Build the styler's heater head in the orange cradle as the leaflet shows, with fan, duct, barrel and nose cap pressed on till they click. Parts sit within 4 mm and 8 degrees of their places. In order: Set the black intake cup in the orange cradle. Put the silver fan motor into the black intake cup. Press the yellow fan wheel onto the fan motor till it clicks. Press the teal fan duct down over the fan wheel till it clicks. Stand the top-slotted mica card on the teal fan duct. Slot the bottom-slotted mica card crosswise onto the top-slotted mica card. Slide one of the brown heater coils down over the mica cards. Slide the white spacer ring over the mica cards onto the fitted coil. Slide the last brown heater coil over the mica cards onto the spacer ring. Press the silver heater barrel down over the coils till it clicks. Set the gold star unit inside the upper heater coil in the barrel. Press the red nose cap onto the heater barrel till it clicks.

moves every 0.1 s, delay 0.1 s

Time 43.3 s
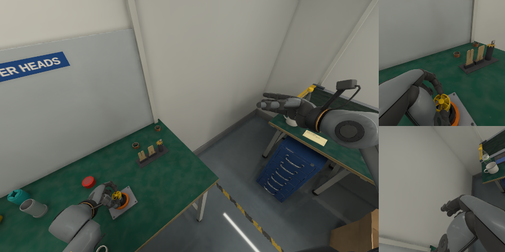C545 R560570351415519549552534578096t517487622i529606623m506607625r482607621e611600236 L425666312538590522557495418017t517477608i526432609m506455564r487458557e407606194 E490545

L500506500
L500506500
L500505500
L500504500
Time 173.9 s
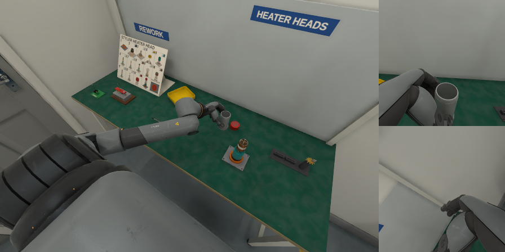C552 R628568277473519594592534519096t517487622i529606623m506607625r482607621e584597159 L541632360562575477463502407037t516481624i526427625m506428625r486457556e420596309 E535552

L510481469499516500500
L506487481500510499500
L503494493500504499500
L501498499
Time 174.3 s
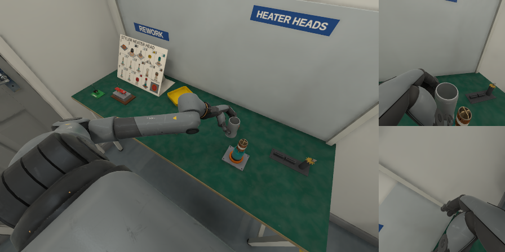C552 R628568277473519594592534519096t517487622i529606623m506607625r482607621e584597159 L544625348556575465446502416037t516481624i526427625m506428625r486457556e418590313 E535552

hold
hold
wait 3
L501500501
hold
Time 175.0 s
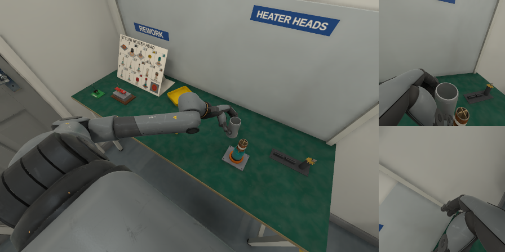C552 R628568277473519594592534519096t517487622i529606623m506607625r482607621e584597159 L545625348556575465446501416037t516481624i526427625m506428625r486457556e419590314 E535552

hold
hold
L513500491500500501500
L527502483e523518502
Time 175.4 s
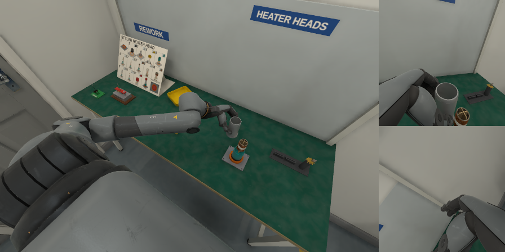C552 R628568277473519594592534519096t517487622i529606623m506607625r482607621e584597159 L545625348556575465446501416037t516481624i526427625m506428625r486457556e421592314 E535552

L533503481501500501500
L528505484501500502500
L517507489
L505510496
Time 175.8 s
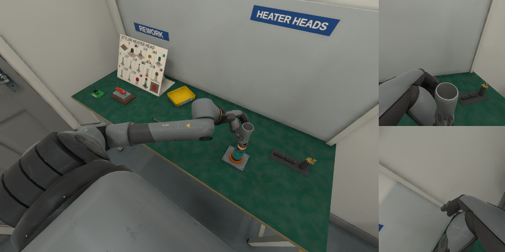C552 R628568277473519594592534519096t517487622i529606623m506607625r482607621e583597159 L558627341554576465445501416037t516481624i526427625m506428625r486457556e430599314 E535552

L499512500
L499512500
L500509500
L500506500
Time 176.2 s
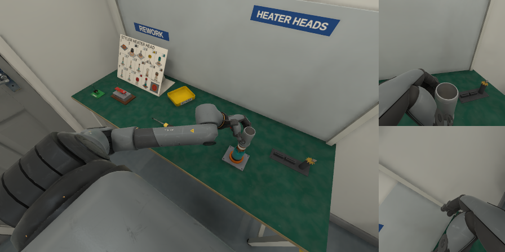C552 R628568277473520594592534519096t517487622i529606623m506607625r482607621e584597159 L558632340554576465445501416037t516481624i526427625m506428625r486457556e431601312 E535552

L500503500
hold
hold
L499506500
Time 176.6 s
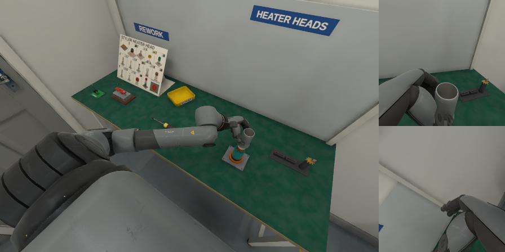C552 R628568277473519594592534519096t517487622i529606623m506607625r482607621e584597159 L558633340554576465445501416037t517481624i526427625m506428625r486457556e431601312 E535552

L500513500
L500516500
L500516500
L500516499
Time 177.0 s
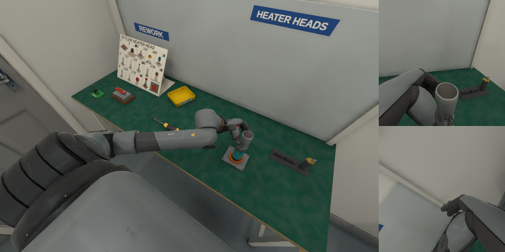C552 R628568277473519594592534519096t517487622i529606623m506607625r482607621e584597159 L558639340554577465445501416037t517481624i526427625m506428625r486457556e432603310 E535552

L499515500
L499512500
L500509500
hold
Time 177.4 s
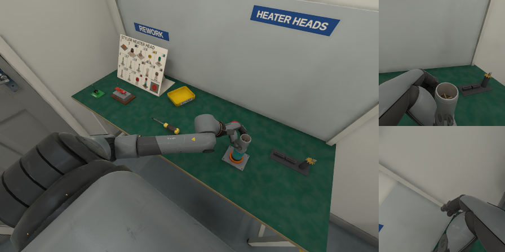C552 R628568277473519594592534519096t517487622i529606623m506607625r482607621e584597159 L558645340554576465445500416037t517481624i526427625m506428625r486457556e433605308 E535552

L500501500
hold
hold
Lt504465489i499519495m500517494
L500502500t505457484i498524493m500521492
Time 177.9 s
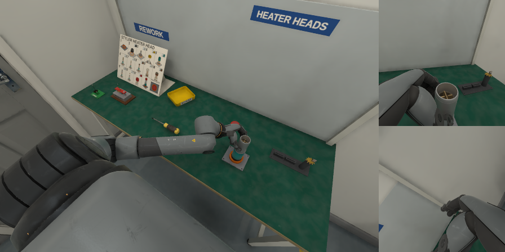C552 R628568277473519594592534519096t517487622i529606623m506607625r482607621e584597159 L558646340554576465445501416037t517481624i526427625m506429625r486457556e433605308 E535552

L500504500t505456482i498524492m500522491
L499506500
L499507500t505456483m500521492
L500509500
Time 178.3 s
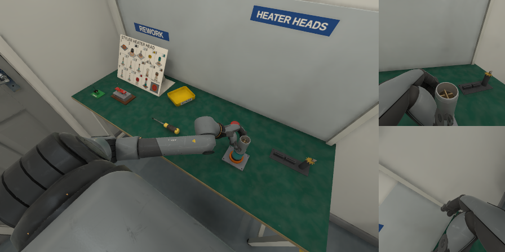C552 R628568277473519594592533519096t517487622i529606623m506607625r482607621e584597160 L558647340555576465445501416036t517481623i526428625m506429624r486457556e433605308 E535552

L500511500t505457484
L500512500t504460485i498522493m500519493
L499514500t503461487i498521494m500518494
L499516500t502463487m500517494
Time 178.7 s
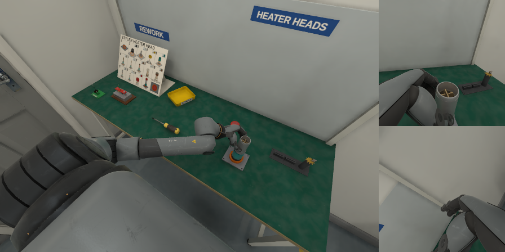C552 R628568277473519594592533519096t517487622i529606623m506607625r482607621e584597160 L559648341555576465445502416036t519481624i526427625m506429624r486457556e434606308 E535552

L499517500i498520494m500518493
L499519500t502463488
L499520499t503459484i498523493m500520492
L500519499t503455482i498525493m500521492
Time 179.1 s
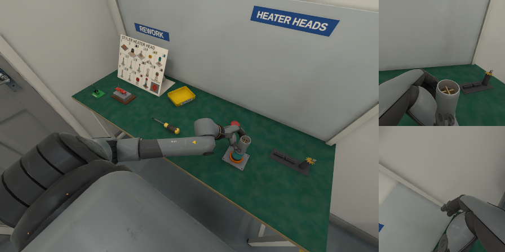C552 R628568277473519594592533519096t517487622i529606623m506607625r482607621e584597160 L559649341556576466445502416036t519482623i526427625m506430624r486457556e434606308 E535552

L499521499t503453481i498525492m500522491
L500520499i498525492
L499522499t503453480
L499525500
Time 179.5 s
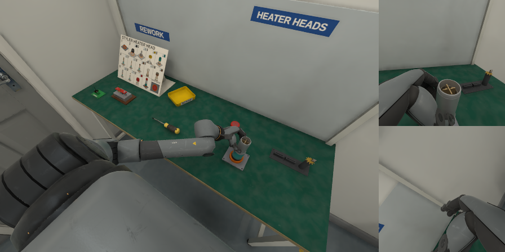C552 R629567278473519594592533519096t517487622i529606623m506607625r482607621e585597161 L559651341556575466445503417036t519482623i526428625m506430623r486457556e435607308 E535552

L499525500
L499525500t503454481m500521492
L499526499
L502502503499500501500
